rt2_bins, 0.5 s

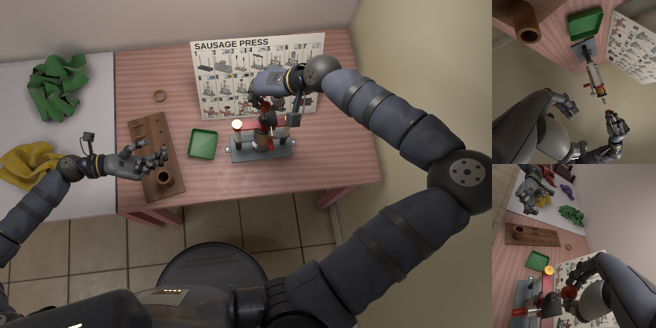R 534 -260 1080, 0 0 -100, 50 87 0, 18, tips 14 28 124, 24 60 125, 6 60 125, -10 43 56, -22 42 51. L 474 36 1020, 19 -83 53, 23 56 80, 45, tips 15 -17 125, 24 -77 125, 6 -77 125, -10 -40 66, -22 -39 59. Base. Camera 169 -174 1869, 27 -3 -96, -11 -99 0

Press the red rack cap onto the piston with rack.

0 127 129 107 123 118 128 252 131 144 118 126 119 125 128 120 123 127 128 129 128 128 128 128 128 128 128 128 128 135 128 128 128 128 128 128 128 128 128 128 128 128 128 128 128 128 128 128
